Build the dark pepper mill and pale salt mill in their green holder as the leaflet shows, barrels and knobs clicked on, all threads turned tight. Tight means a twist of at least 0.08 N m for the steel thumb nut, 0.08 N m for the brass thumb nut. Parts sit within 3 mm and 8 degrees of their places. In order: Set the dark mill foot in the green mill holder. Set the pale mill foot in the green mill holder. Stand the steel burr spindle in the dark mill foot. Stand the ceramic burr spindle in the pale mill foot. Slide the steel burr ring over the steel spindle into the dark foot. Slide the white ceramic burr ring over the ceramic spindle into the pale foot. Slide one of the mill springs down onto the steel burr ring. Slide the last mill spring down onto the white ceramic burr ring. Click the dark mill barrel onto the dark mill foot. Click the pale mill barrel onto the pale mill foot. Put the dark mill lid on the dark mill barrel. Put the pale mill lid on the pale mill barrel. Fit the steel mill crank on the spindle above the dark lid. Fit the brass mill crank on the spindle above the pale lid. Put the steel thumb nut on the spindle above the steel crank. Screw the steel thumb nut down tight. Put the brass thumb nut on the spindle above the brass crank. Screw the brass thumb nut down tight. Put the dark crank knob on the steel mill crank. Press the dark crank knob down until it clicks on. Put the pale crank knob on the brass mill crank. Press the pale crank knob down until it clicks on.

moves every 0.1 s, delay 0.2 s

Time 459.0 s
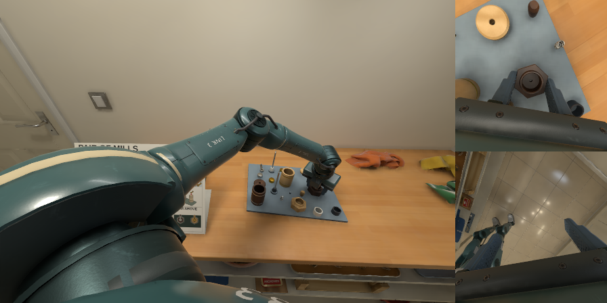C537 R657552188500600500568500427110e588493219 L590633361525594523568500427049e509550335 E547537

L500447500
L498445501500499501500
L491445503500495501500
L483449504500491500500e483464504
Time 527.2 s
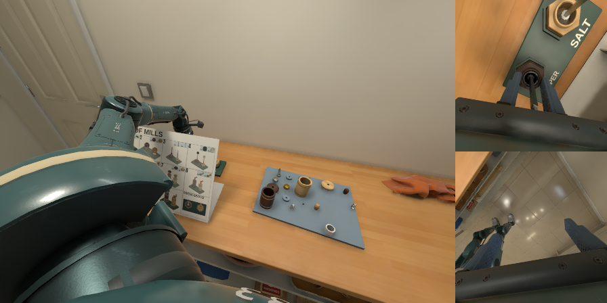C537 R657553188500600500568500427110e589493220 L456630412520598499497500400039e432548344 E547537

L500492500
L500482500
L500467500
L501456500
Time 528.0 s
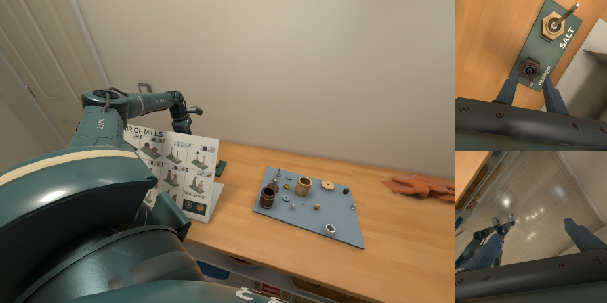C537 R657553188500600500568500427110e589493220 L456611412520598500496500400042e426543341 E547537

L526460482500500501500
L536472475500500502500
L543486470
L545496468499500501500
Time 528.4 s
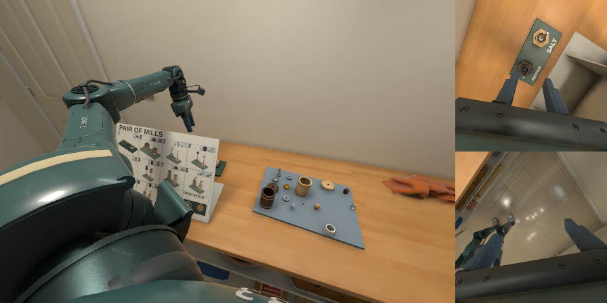C537 R657553188500600500568500427110e589493220 L462590408519598500497500400042e422540339 E547537

L546503467499500502500
L547505468e508494504
L546505468500500501500e510491505
L546504467500500501500
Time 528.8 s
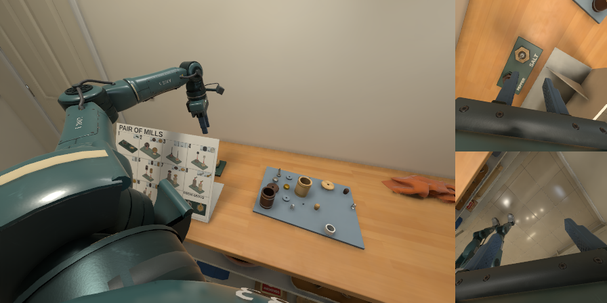C537 R657552188500600500568500427110e589493220 L480586394516599500497500400042e422540338 E547537

L546505467499500502500
L546505467499500502500
L546505467
L546505467500501501500
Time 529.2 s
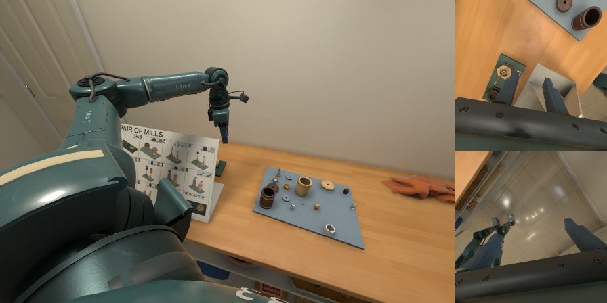C537 R657553188500600500568500427110e589493220 L500589380513599500497500400042e428536342 E547537

L545504468500500502500e534485509
L545504468500500502500
L546504468500500501500
L546505467500500501500
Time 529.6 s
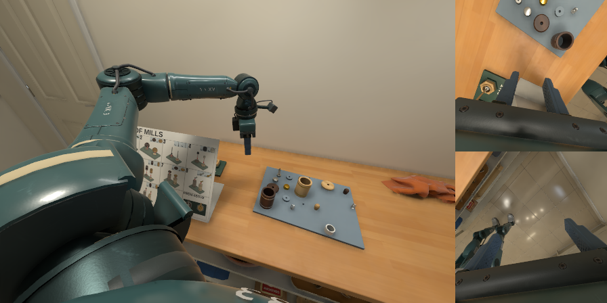C537 R657553188500600500568500427110e589493220 L521591365509600500497500400042e446530347 E547537

L546504467500500501500
L545504468500500502500
L545505468e550493496
L546504468500501501500e552493492
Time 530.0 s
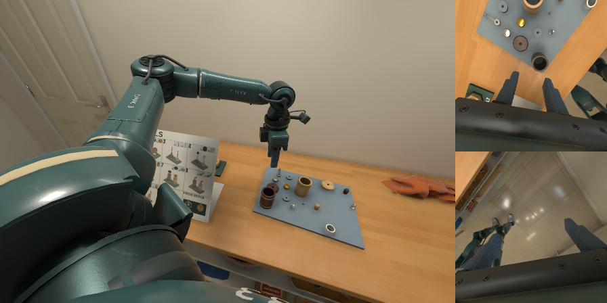C537 R657553188500600500568500427110e589493220 L538592352507600500496500400042e460528348 E547537

L546504468500501501500
L546505467500500502500
L545508468
L544512469500500501500
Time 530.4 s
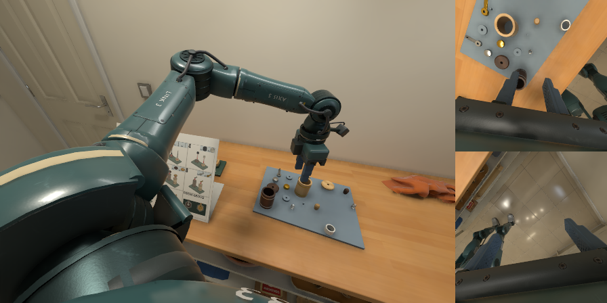C537 R657553188500600500568500427110e588493220 L558594339504600500496500400042e482525345 E547537

L540521471500500501500
L534532475500500501500
L524544483
L515551489500500500500
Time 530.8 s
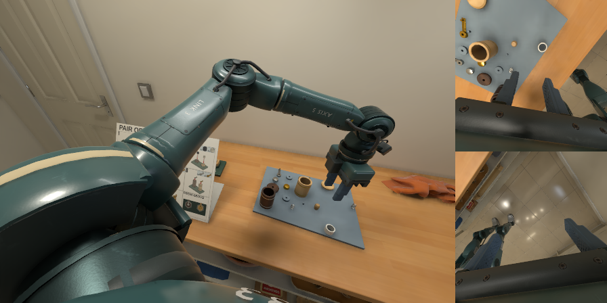C537 R657552188500600500568500427110e588493220 L578602324501600500496500400042e507532335 E547537

L507552495e515526491
L502549499
L500538501
L499526500
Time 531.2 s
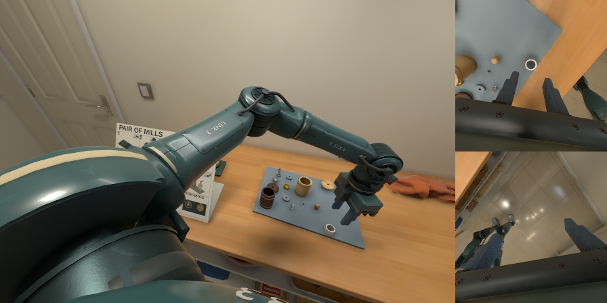C537 R657552188500600500568500427110e589493219 L584620319500600500496500400042e513541331 E547537

L499512500
hold
hold
L500504501
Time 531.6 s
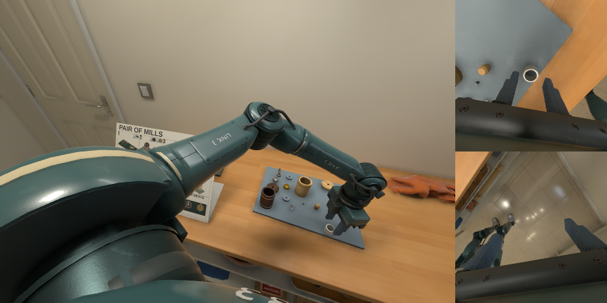C537 R657552188500600500568500427110e589493219 L584632319501600500496500400042e515547330 E547537

L500509501
L500511500
L500510500
L500507500
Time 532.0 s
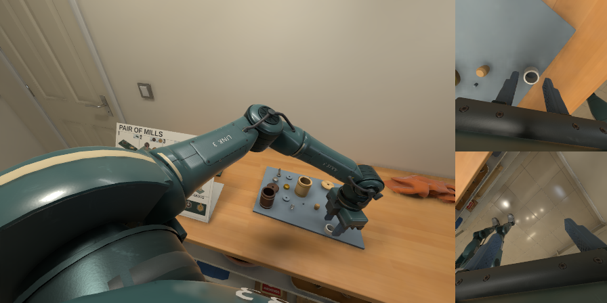C537 R657552188500600500568500427110e589493219 L584635320501600500497500400042e515549329 E547537

L500504500
hold
hold
L500500500500500500481
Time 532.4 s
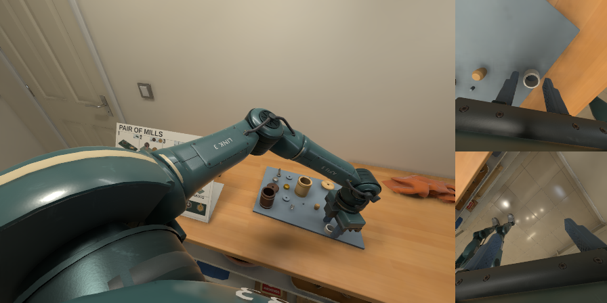C537 R657552188500600500568500427110e589493220 L584637320501600500497500400042e516551329 E547537

hold
hold
hold
hold
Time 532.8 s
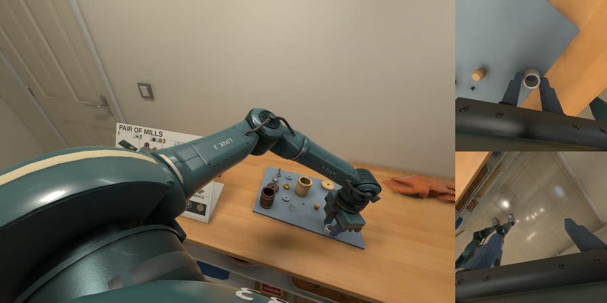C537 R657552188500600500568500427110e589493220 L584637320501600500496500400027e516551329 E547537

hold
L500500500500500500495
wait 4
L500491500
L498481501
L493469506
L484462513
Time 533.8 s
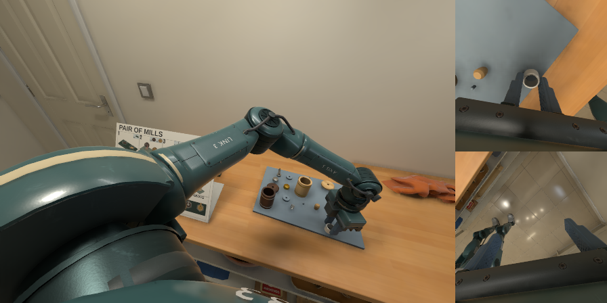C537 R657552188500600500568500427110e588493219 L584634320501600500496500400027e515550329 E547537

L473464522
L464472528499500501500
L459478532
L458480533
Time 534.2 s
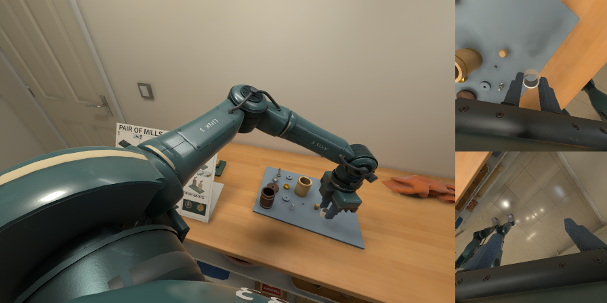C537 R657552188500600500568500427110e589493220 L573619328501600500496500400027e503538339 E547537

L457481533
L457482532e455486513
L457482533
L457481533
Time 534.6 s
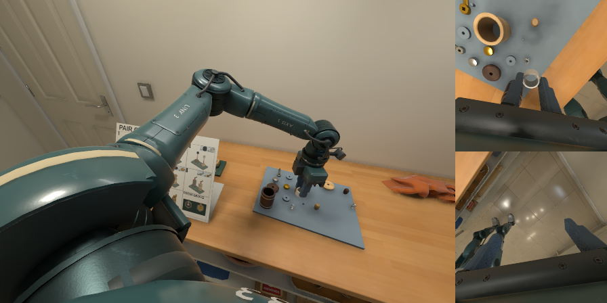C537 R657552188500600500568500427110e589493219 L557611340501600499496499400027e488534345 E547537

L458481533
L458481534
L458482533
L457482533
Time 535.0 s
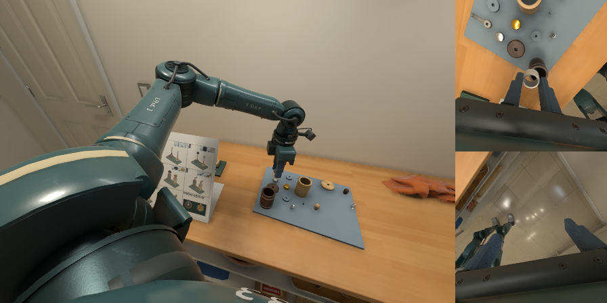C537 R657553188500600500568500427110e589493219 L539604354501600499496499400027e468531348 E547537

L457481533e464499496
L458481534e467498494
L458481533e471500494
L458482533
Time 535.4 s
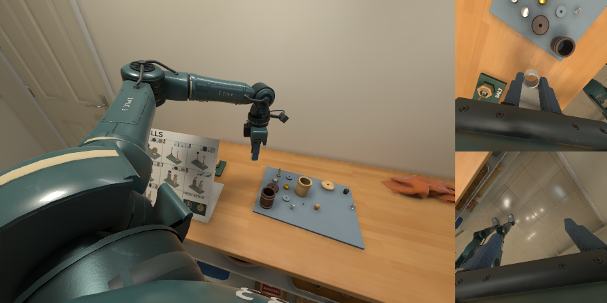C537 R657553188500600500568500427110e589493219 L521596369501600499496499400027e451530348 E547537

L457482533
L457481534
L457483534
L458487533
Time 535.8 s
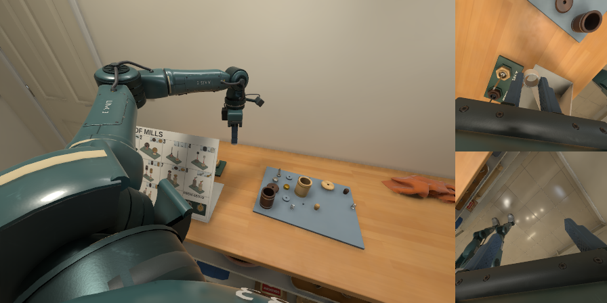C537 R657553188500600500568500427110e589493219 L503588383501600499496499400027e439531345 E547537

L459500532
L462515530
L472533521e496506499
L484542512
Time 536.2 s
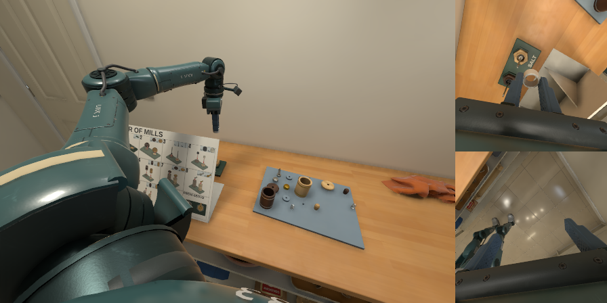C537 R657553188500600500568500427110e589493220 L483586398501600499496499400027e433534343 E547537

L494536505
L498526501
L500513500
hold
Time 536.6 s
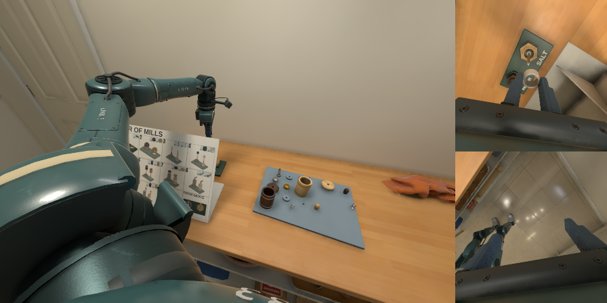C537 R657552188500600500568500427110e589493219 L479600402501600499496499400027e432536343 E547537

hold
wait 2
L503502502
L506504504
L507506505500500499500
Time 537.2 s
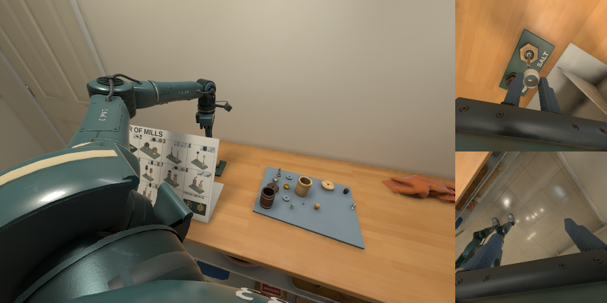C537 R657552188500600500568500427110e589493219 L479602402501600499496499400027e432537344 E547537

L506507504
L503510503
L501516501
L500528500
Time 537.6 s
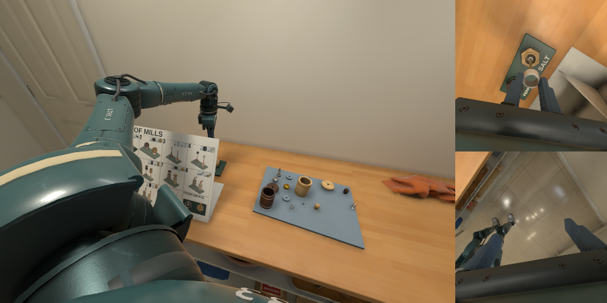C537 R657552188500600500568500427110e588493219 L482604403502600499496499400027e435538345 E547537

L500537500
L500538500
L500534500
L500525500
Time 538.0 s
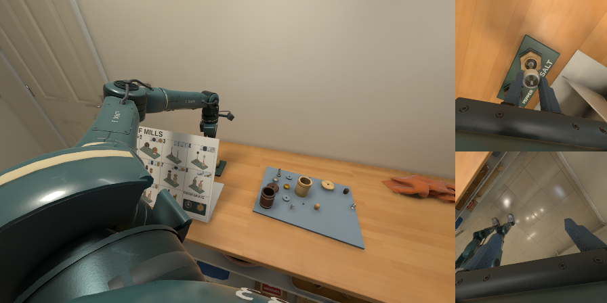C537 R657552188500600500568500427110e589493220 L482615404502600499496499400027e438541346 E547537

L500517500
L500512500
L500510500
L500506500
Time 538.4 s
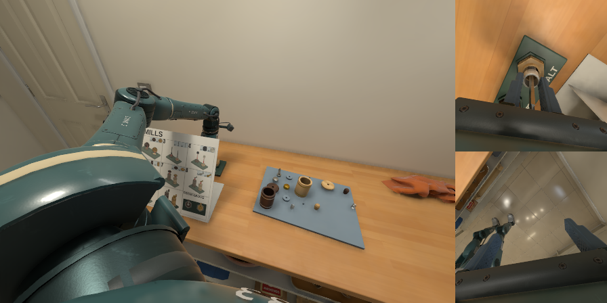C537 R657552188500600500568500427110e589493219 L482627404502600499497499400027e441544347 E547537

L500503500
hold
hold
L500500500500501500515
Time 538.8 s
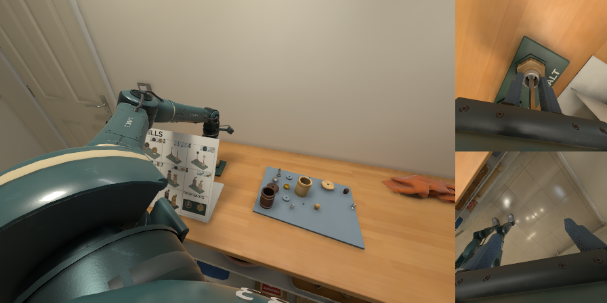C537 R657552188500600500568500427110e589493219 L482630404502600499497499400027e442546347 E547537

hold
hold
hold
L500498500
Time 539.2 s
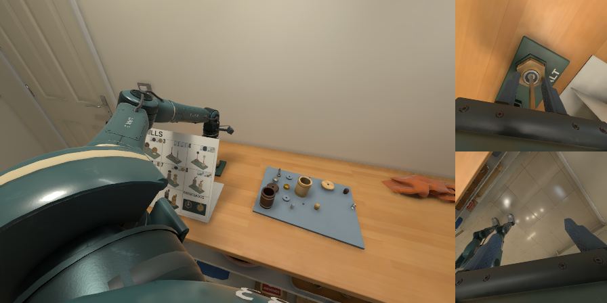C537 R657552188500600500568500427110e589493219 L482630404502600499496499400042e442546347 E547537

L500492500
L500482500
L500468500
L501457499500499500500
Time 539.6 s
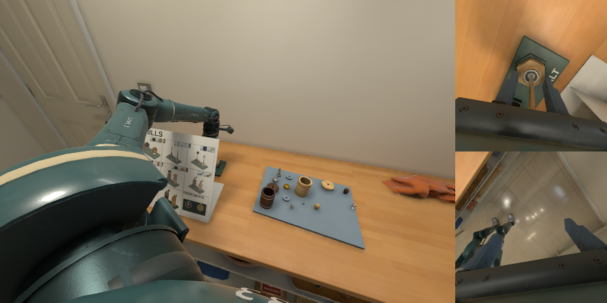C537 R657552188500600500568500427110e589493219 L482628404502600499496499400042e441545347 E547537

L505450496
L511450492500498500484
L522460483500495500500
L533474475500493500500
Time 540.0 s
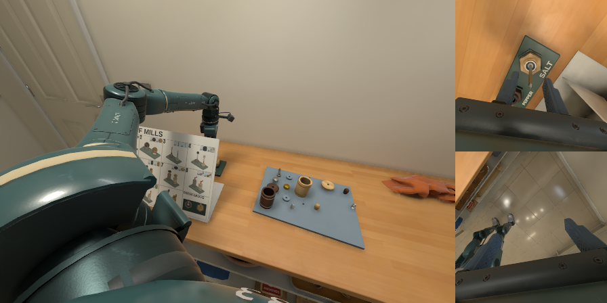C537 R657552188500600500568500427110e589493220 L484609403503600500497500400042e436539345 E547537

L540491469500493501500
L543504467500493501500
L543512466499492500500
L542514466499492499500
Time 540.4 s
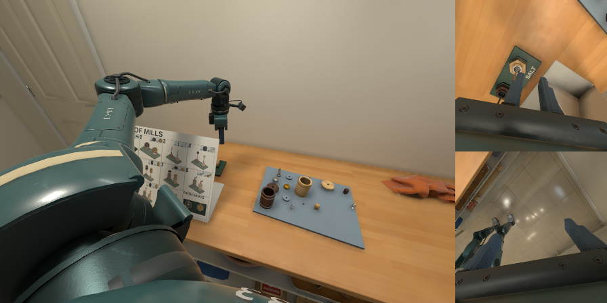C537 R657552188500600500568500427110e589493220 L495599393502600500505500400026e437537345 E547537

L542515466500492500500e524497506
L542515466500492500500e529495506
L542515467500492500500
L541515467499491500500
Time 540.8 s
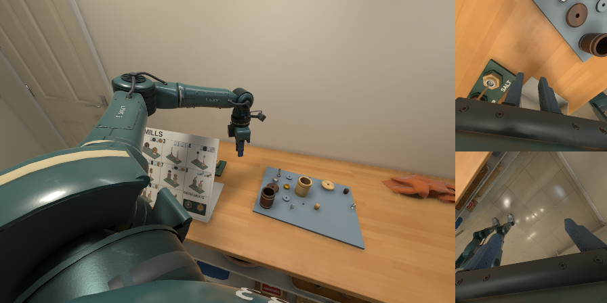C537 R657552188500600500568500427110e589493220 L513605379501600500516500401026e446536348 E547537

L542515467499492500500
L541515467500492500500
L542515467500492499500
L542514467500492499500e541502497
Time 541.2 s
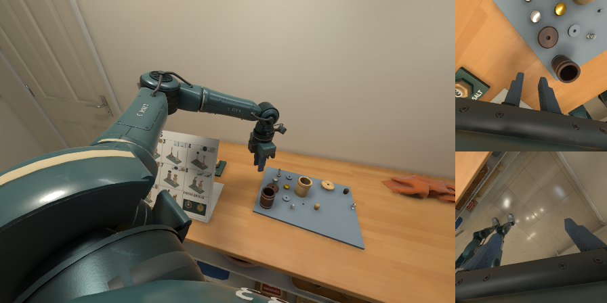C537 R657553188500600500568500427110e589493220 L531612365500600500528499404026e460536349 E547537

L542515467500492500500e544502494
L540516468500492500500
L534524472500493500500
L526530479500495500500
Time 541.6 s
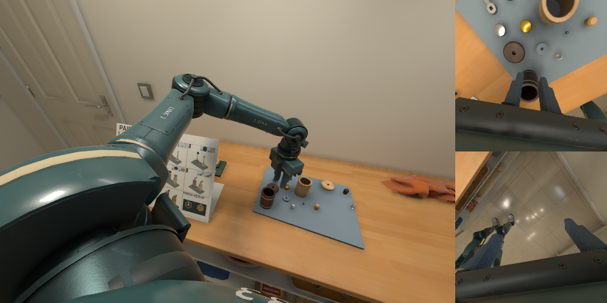C537 R657553188500600500568500427110e589493220 L549618351501600500539500408026e478537348 E547537

L514529488
L505521496500499499500
L501511499
L500504500
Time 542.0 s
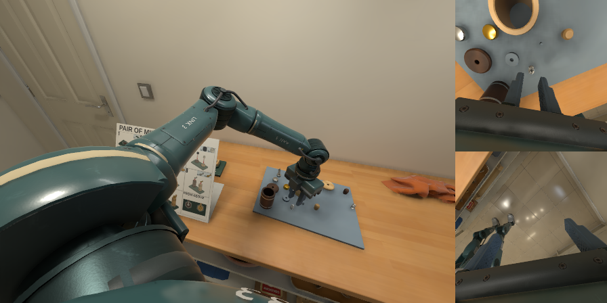C537 R657553188500600500568500427110e588493220 L560629341500600500546500411026e491544345 E547537

hold
hold
L499504501
L499509502
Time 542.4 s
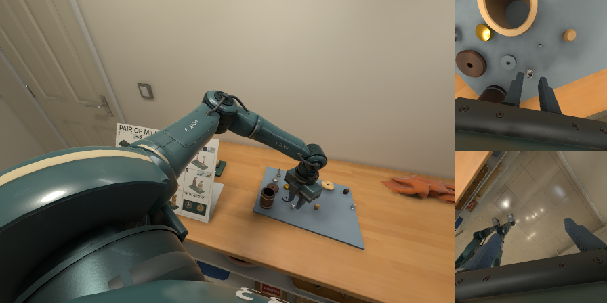C537 R657553188500600500568500427110e589493220 L560632341501600500547499412026e492546344 E547537

L499512502
L500512501
L500508500
L500504500
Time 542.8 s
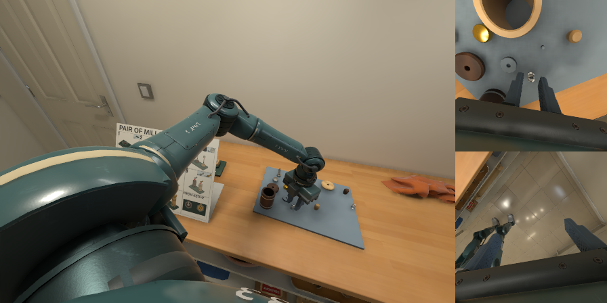C537 R657553188500600500568500427110e589493220 L560636342501600500546499411026e492547344 E547537

hold
hold
L500500500500500500483
hold
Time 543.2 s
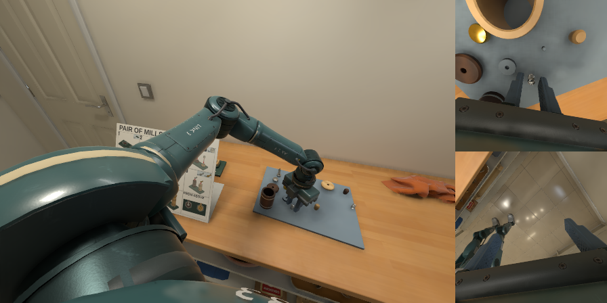C537 R657553188500600500568500427110e589493220 L560638342501600500547499411026e493549344 E547537

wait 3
L500500500500500500497
hold
hold
Le503494499
Le508488498
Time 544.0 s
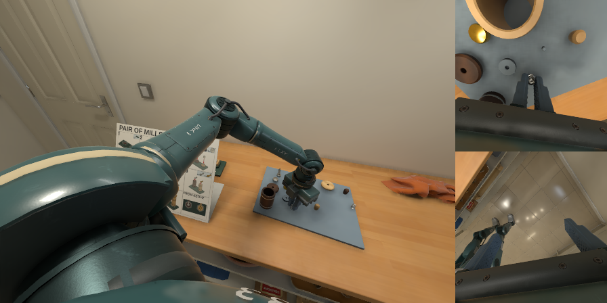C537 R657553188500600500568500427110e589493220 L560638342501600500547499411011e493549344 E547537

Le510486495
Le510485495
hold
hold
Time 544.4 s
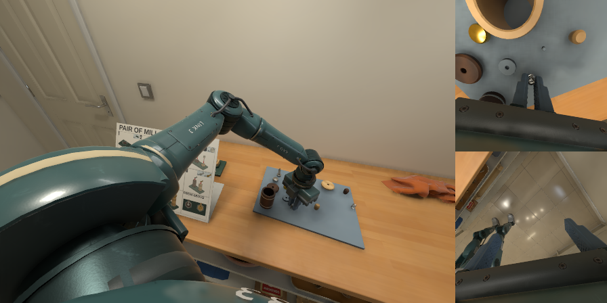C537 R657553188500600500568500427110e589493220 L560637342501600500547500411011e494545343 E547537

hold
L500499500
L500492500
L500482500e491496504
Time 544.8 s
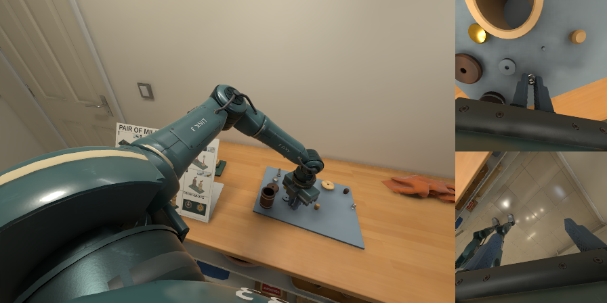C537 R657552188500600500568500427110e589493219 L560637342501600500547499411011e496542342 E547537

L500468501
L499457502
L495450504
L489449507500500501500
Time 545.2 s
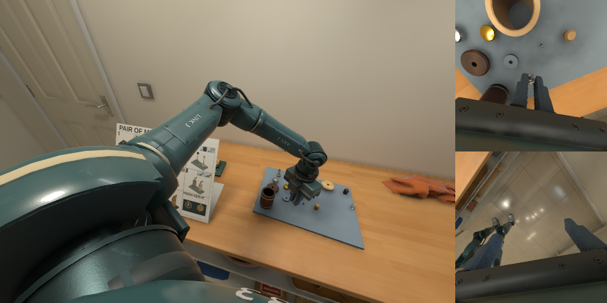C537 R657553188500600500568500427110e589493219 L560628342501600500546499411011e493540344 E547537

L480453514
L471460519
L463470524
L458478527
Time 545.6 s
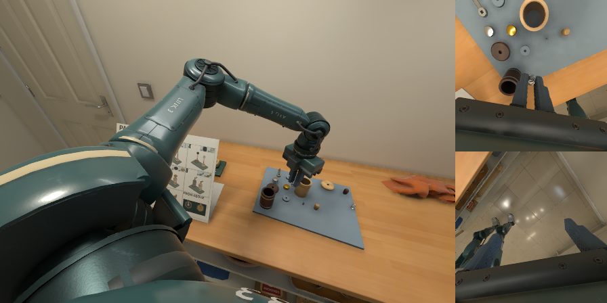C537 R657553188500600500568500427110e589493220 L552605347501600500546500411011e480527346 E547537

L455485529e456494502
L455487530
L455489529e457507500
L455489530e457513499
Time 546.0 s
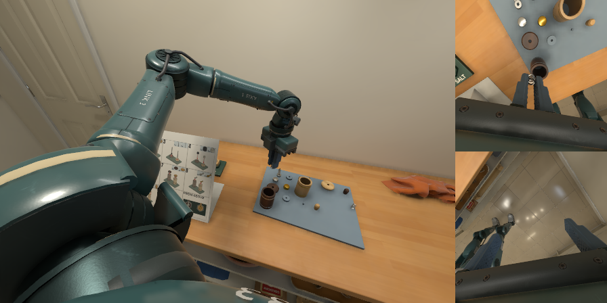C537 R657553188500600500568500427110e589493220 L536598358501600500546500411011e465525347 E547537

L454490530
L455489530
L455489529
L455489530
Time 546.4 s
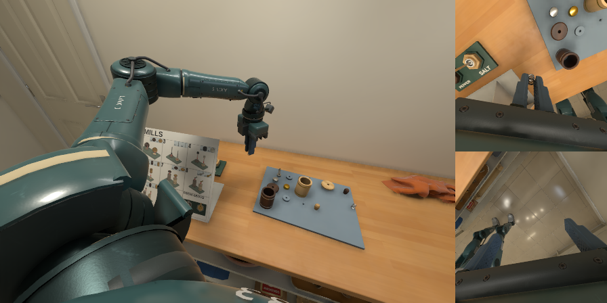C537 R657552188500600500568500427110e589493219 L516593370501600500546499411011e447529347 E547537

L454489530
L454489530
L455488530
L455489530
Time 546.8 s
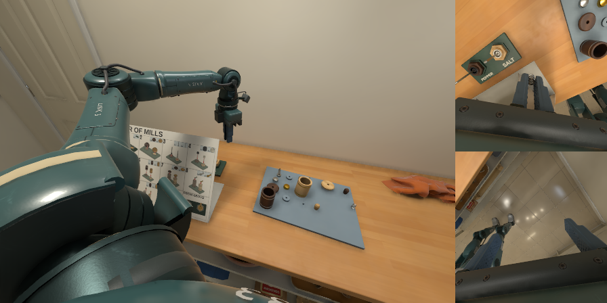C537 R657552188500600500568500427110e589493219 L497589383501600500546499411011e434533343 E547537

L454489530e488501494
L454489530
L455492529
L455498529
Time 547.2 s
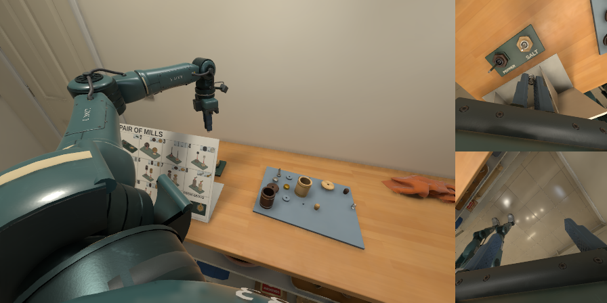C537 R657553188500600500568500427110e589493219 L475583398501600500546499411011e426535340 E547537

L458511528
L463525524
L474537516
L486542509501500501500
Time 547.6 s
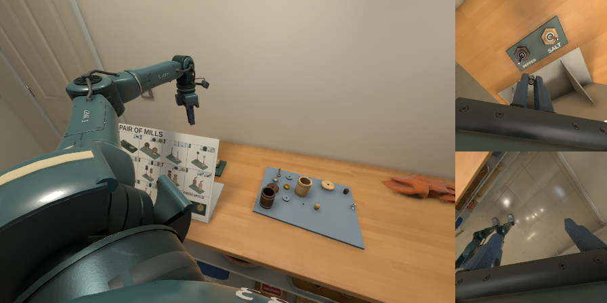C537 R657553188500600500568500427110e589493220 L457587409501600500546499411011e426537341 E547537

L495536504
L498525501
L500512500
hold
